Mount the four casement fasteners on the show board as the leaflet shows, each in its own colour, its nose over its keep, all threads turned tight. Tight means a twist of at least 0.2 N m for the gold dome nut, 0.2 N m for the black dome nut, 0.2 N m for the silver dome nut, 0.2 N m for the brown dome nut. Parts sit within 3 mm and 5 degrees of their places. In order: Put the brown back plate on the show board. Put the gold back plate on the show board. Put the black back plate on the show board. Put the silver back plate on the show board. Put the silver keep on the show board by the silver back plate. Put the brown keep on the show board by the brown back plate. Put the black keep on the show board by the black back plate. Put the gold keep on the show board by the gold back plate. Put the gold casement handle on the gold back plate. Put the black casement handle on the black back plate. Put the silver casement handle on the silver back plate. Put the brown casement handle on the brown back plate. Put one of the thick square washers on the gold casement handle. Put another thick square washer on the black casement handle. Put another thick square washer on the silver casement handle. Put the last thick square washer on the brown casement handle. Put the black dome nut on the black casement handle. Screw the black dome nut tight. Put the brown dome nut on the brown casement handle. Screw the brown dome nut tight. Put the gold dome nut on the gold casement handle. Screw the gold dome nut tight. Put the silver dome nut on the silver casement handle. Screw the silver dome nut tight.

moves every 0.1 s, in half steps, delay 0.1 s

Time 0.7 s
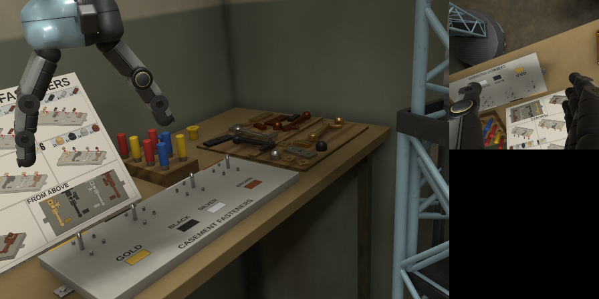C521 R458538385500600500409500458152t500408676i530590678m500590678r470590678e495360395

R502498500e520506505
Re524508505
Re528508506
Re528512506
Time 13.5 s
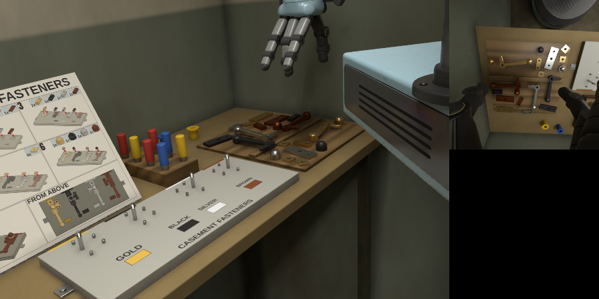C521 R550549513500600500431500428125t500424676i530625657m500573678r470625657e579398436

R493518520500520500500t500508500m500489500
R491520521500524500500t500506500m500489500
R491524523500526500500t500506499m500489500
R490526525500530500500t500507499m500489500
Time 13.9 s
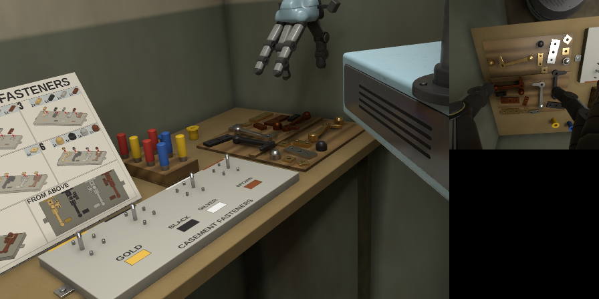C521 R548552517500600500420500440104t500432676i530625657m500560678r470625657e575402440

R490528529500532500500t500508500m500489500
R488530533500536500500t500509500m500488495
R486532533500536500500t500509500m500488490
R488532533502536500500t500509500m500489486
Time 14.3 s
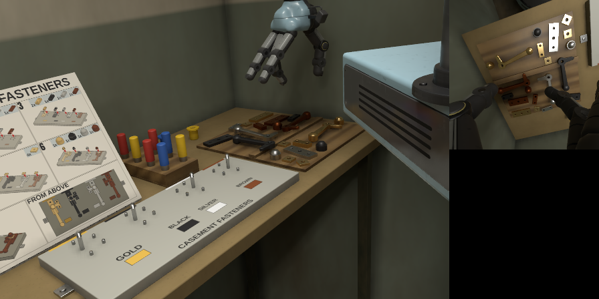C521 R546558523500600499408500461080t500441676i530625657m500544675r470625657e570409446

R488530533502536500500t500509500m500490488
R488532531500538500500t500509495m500491492
R488532533500538500500t500510490m500497497
R486532533502536500500t500511486m500498499
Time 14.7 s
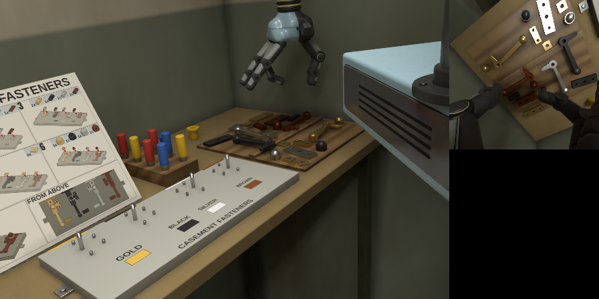C521 R544565530500600499401500486055t500453673i530625657m500531661r470625657e565416451

R488532531502536500500t500510486m500497499e467536520
R486532531502536500500t500510491m500497500e469538520
R486532533500536500500t500506499i500499501m500497499r500499501e471540520
R488532533500536500500t500503503i500495505m500487495r500495504e475542520
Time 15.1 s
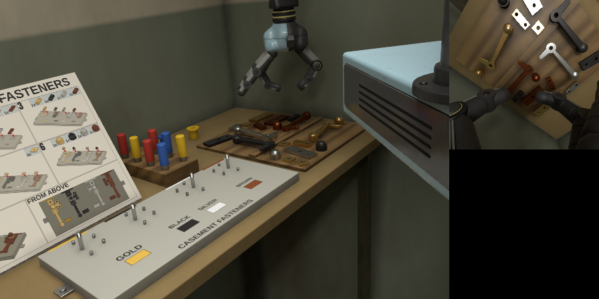C521 R540571537500600499401500512039t500466658i530625657m500529660r470625657e558424455

R488530533502536502500t500496501i500500501m500500501r500500501e475540518
R488532533502536500500t500499498i500501499m500503501r500501499
R488530533502536500500t500503498m500505502
R488530531500534500500t500504499i500502498m500503501
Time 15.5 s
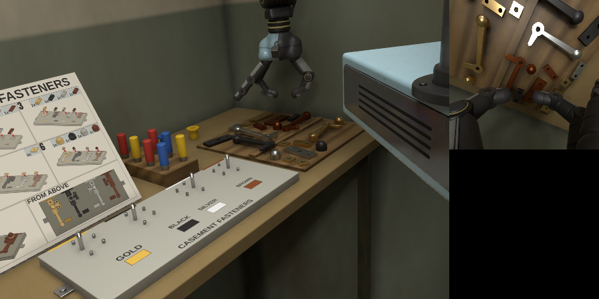C521 R538578544500600499407500538037t500466659i530623659m500527660r470624658e553433459

R490528527500532502500
R492526526502530500500t500501500m500501500
R493522524502526500500
R491518519502522500500
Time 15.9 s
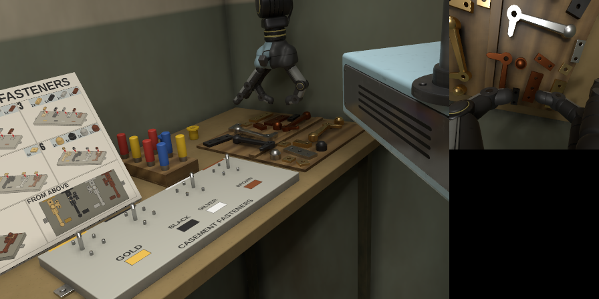C521 R536583550500600500418500558036t500469658i530623659m500528660r470624657e550441462

R493516518500518500500
R495514516500516500500
R495512512500514500500
R496510508502510500500
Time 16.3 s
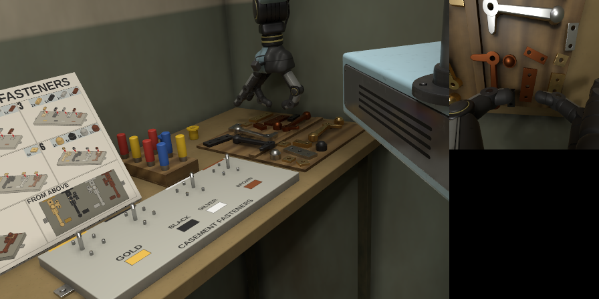C521 R534587553500600499427500568036t500469658i530623659m500528660r470624657e548446464

R498504506502506502500
R498500504500504502500
R502500502500502500500
hold
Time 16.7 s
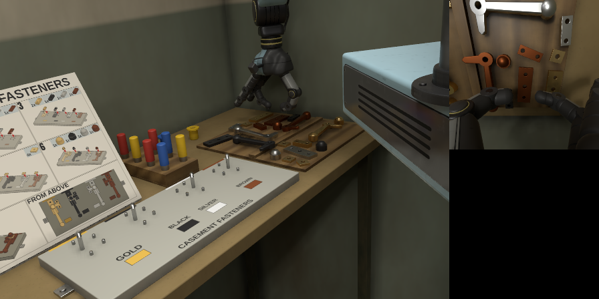C521 R534588554499600500430500571036t500469658i530623659m500528660r470624657e548447465

hold
hold
R500518504500498500500
R500536508
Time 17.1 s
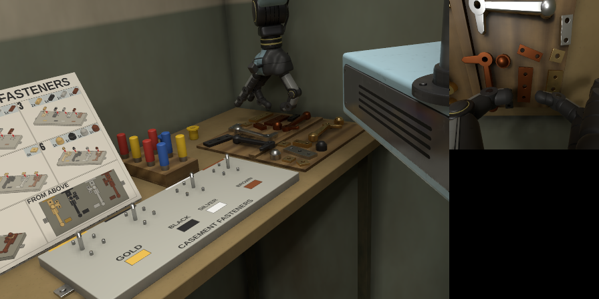C521 R534588554500600500430500571036t500469658i530623659m500528660r470624657e547448465

R500544508500498500500
R500534504
R500522500
R500516498
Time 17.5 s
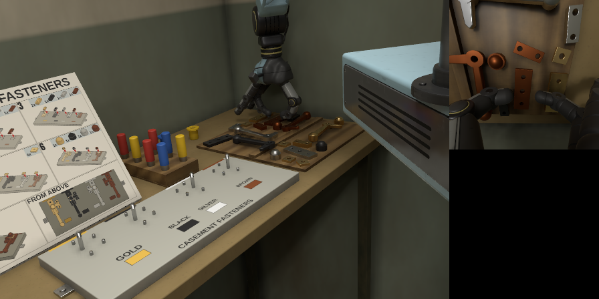C521 R534595556500600500429500570036t500469658i530623659m500528660r470624657e547453467

hold
hold
R502500500
Rt500504500i500502498m500497501
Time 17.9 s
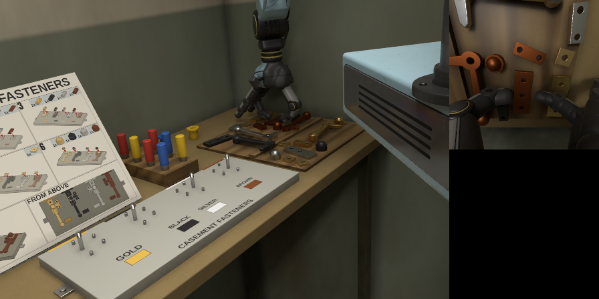C521 R534597555500600500429500570035t500469658i530623659m500528660r470624657e547454468

Rt500505500m500496501
Rt500505500m500495500
Rt500501500m500495500
Rt500498500m500495500
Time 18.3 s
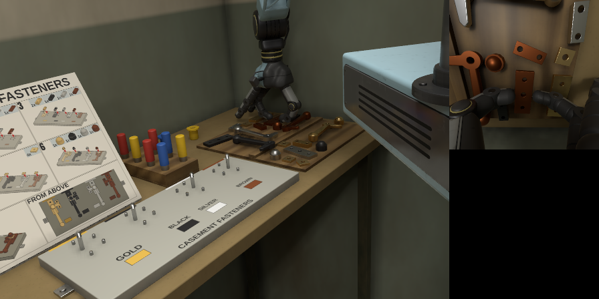C521 R534597556500600500429500570026t500473658i530622660m500523660r470624657e547454468

Rt500499500m500499500
Rt500502498i500502498m500496497r500498502
Rt500505497i500498502m500492495r500493506
Rt500506497i500494505m500490495
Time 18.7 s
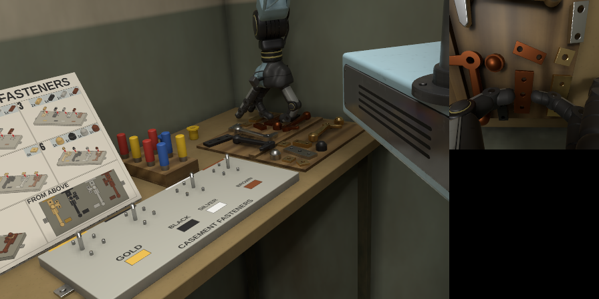C521 R534597556500600500429500570023t500473657i530621661m500520659r470622659e547454468

Rt500503499i500493505m500496499r500492506
Ri500495504r500492506
R500498500t500504499m500496499r500492506
R500496500t500503500i500498501m500497500r500493505
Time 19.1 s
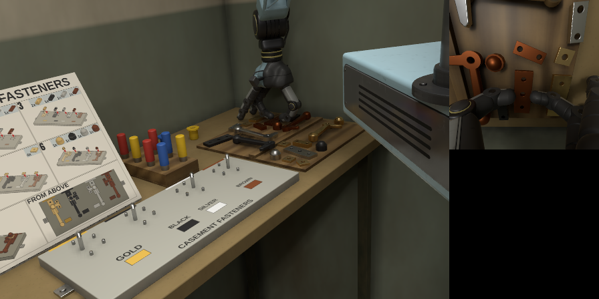C521 R534597556500600500429500570023t500474657i530615666m500520659r470612667e547453468

R500494500i500501499m500496500r500497502
R500490500t500504499m500495499
R500484500t500505498i500498501m500493497
R500476500t500506498m500492497r500498501
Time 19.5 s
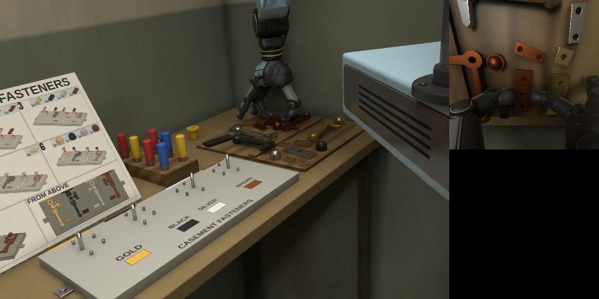C521 R534595556500600500429500570022t500475658i530614666m500520660r470609669e548452467

R500474500i500495503m500491496r500497501
R500476500t500507497i500494504m500490495r500496502
R500484500i500493504m500489495r500496502
R500490500t500508496i500493504m500488494r500495503
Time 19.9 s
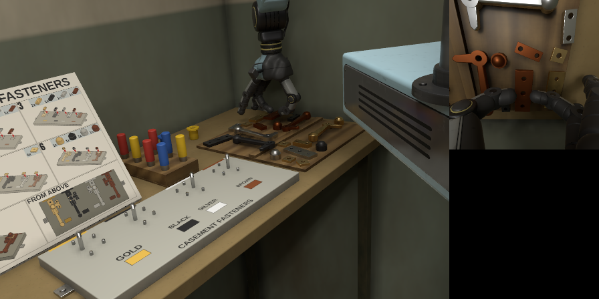C521 R534591556500600500429500570022t500475658i530607670m500520661r470605671e548449466

Ri500494503m500487494r500494503
Rt500509496i500493503r500494503
Ri500493503r500495503
hold
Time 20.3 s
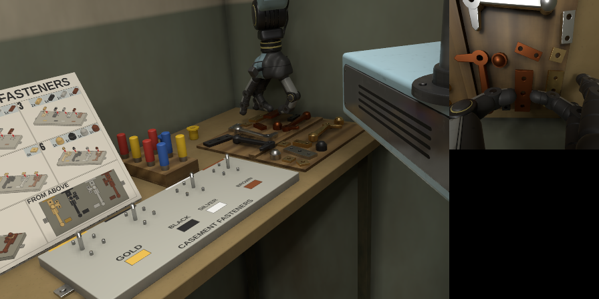C521 R534590556500600500429500570021t500475659i530598674m500520661r470598675e548449466

R500486494500494500500
R499464486500484500500i500498501m500486493r500498501e501468486
R492448463500470502500e504442472
R486448431502458502500
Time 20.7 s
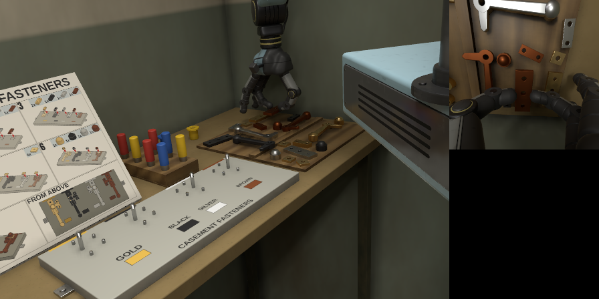C521 R533585552499600500422499562021t500475659i530595676m500520661r470596676e548443463

R478460398502448502500
R474474376500442502500
R470488364500438502500
R468496362500436502500
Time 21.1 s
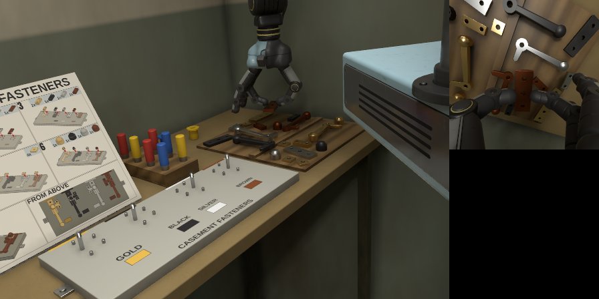C521 R528579529497600501404497527021t500475659i530595676m500520661r470596676e552425453

R462498361498436502500
R456498363498436502500e505452458
R446500368498436504500e496460460
R438498372498436504500e492470463
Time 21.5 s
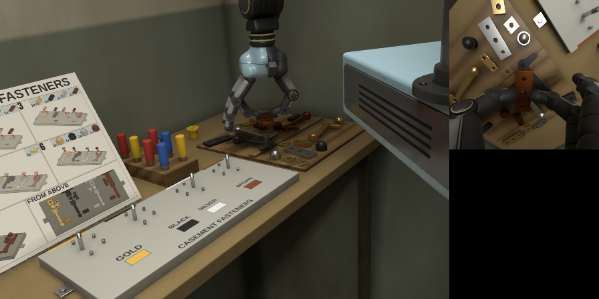C521 R519579501495600500402495481021t500475659i530595676m500520661r470596676e553414444

R429498381496438502500
R424500393496442502500
R425502409498448502500
R435502424498456502500
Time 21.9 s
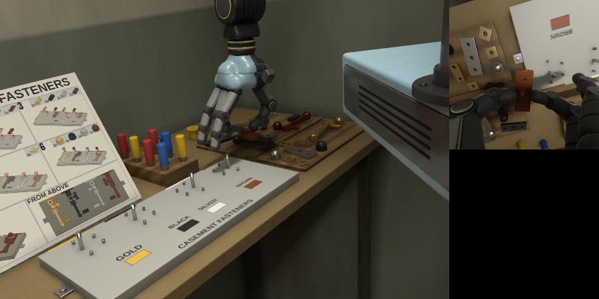C521 R505579479495600496418493443021t500475659i530595676m500520661r470596676e549411438

R449504443498466502500
R465508458498474502500
R480508475498484502500
R491504487
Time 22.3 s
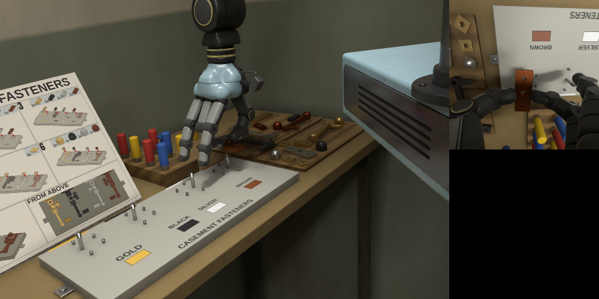C521 R497581469495600494431492428021t500475659i530595676m500520661r470596676e545412436

R498502496498498500500
hold
hold
hold
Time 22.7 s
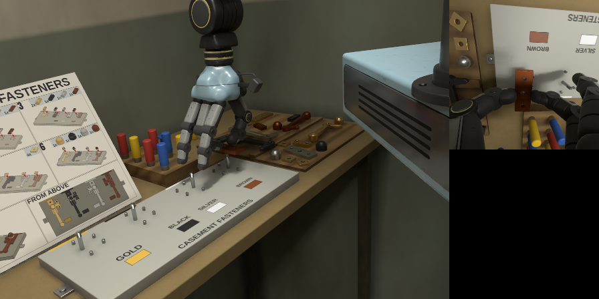C521 R496581469495600493432492427021t500475659i530595676m500520661r470596676e545412437

R502498502
R502500506500498502500
R504502508500498504500
R506504506500498504500
R504508502
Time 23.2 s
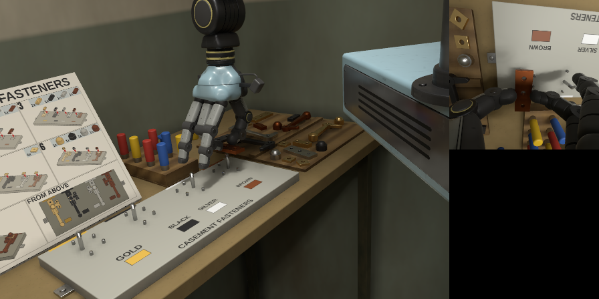C521 R497582470493600493433490427021t500475659i530595676m500520661r470596676e547413439

R500510500
R500512500
R500510500
R502510500
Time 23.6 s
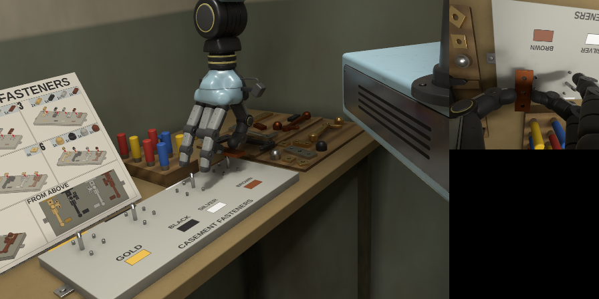C521 R497584470493600493433490426021t500475659i530595676m500520661r470596676e547414440

R500510500
R500512500
R500512500
R500512500
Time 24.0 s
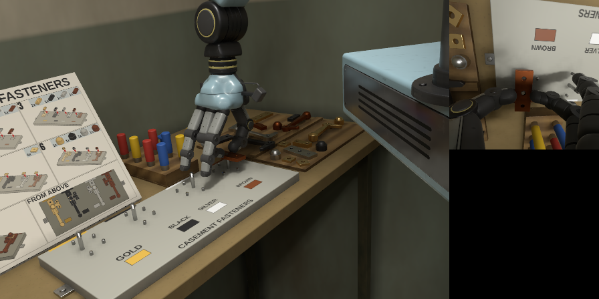C521 R497587470493600493433490426021t500475659i530595676m500520661r470596676e546416441

R500510500
R500510500
R500510500
R500512500
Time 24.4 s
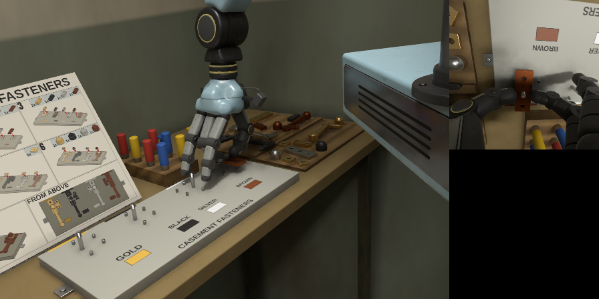C521 R497589470493600493433490426021t500475659i530595676m500520661r470596676e545418442

R500512500
R502510500
R500510500
R500508500
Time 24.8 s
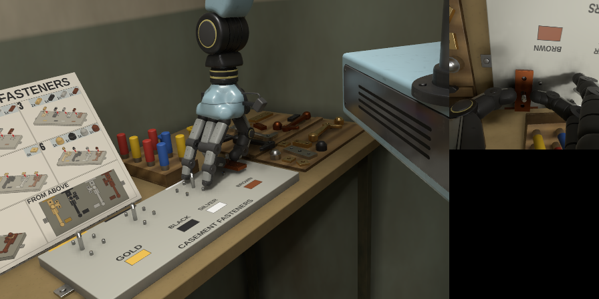C521 R497592470493600493433490426021t500475659i530595676m500520661r470596676e544420444

R500508498
R500498500
hold
R500498500
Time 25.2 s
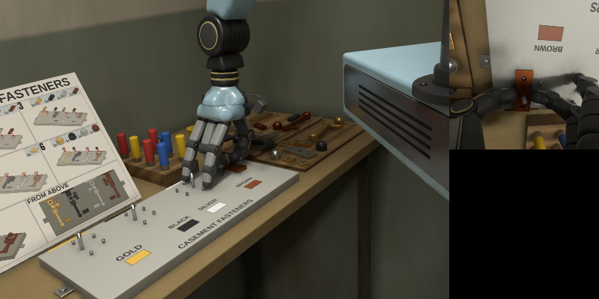C521 R497592470492599493433490426021t500475659i530595676m500520661r470596676e544420444

hold
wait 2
Rt500506497m500490495r500499500
Rt500502499m500496499
Rt500499500m500501500r500501500
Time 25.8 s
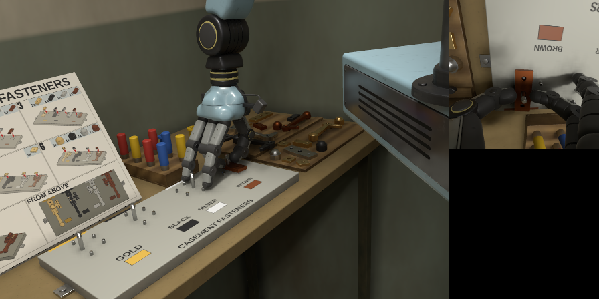C521 R497592470493599493433490426021t500475659i530595676m500520661r470595676e544420444

Rr500501500
R500500498t500498500m500502500
Rt500497500i500510495m500504500r500509495
Rt500499499i500515492m500503499r500515491
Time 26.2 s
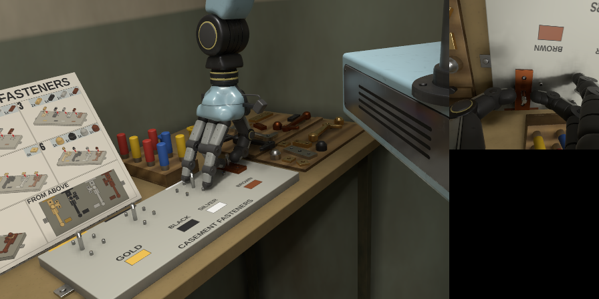C521 R497592470493599493433490426024t500474659i530595676m500521661r470597676e544420444

Ri500516491
R500496500i500514491r500514491
R500474500t500497500i500512492m500504500r500512492
R502452502502502500500t500496500i500510493m500505500r500511492
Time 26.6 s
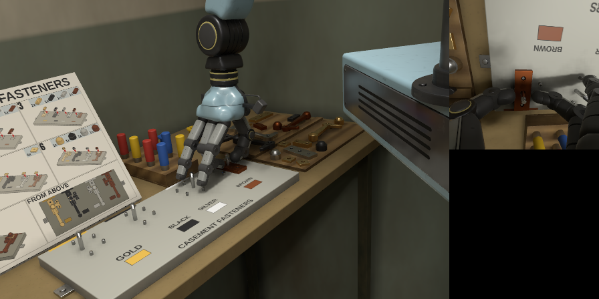C521 R497592470493600493433490426027t500473658i530613665m500524660r470615665e544419443

R511444515502510500500i500508494r500507494
R522454535500520498500i500506495
R542472569500536498500r500502498
R556486598500550498500r500503497
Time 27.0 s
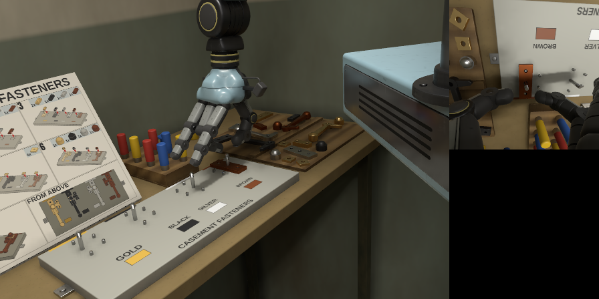C521 R500582475493600495426491433035t500470658i530623658m500528660r470622660e549413440

R563498616500560496500r500504496
R560504626500564496500e502526528
R552508631502564496500
R544510635502564496500
